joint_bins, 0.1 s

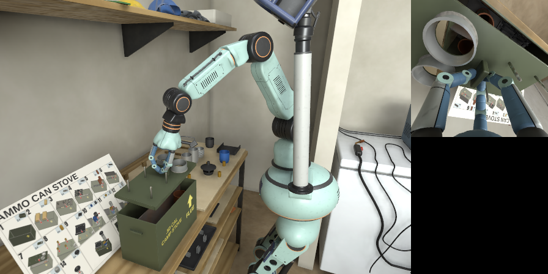R joints -49 22 98 -15 43 -31, 384 403 246, 23 11 -97, -1 99 11, 5, tips 0 -15 145, 3 7 146, -6 7 144. Torso joints 303. Base. Camera -66 1107 659, 35 -87 -34, -93 -37 0

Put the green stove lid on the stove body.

126 130 128 131 126 128 48 128 128 128 128 128 128 128 128 128 128 128 128 128
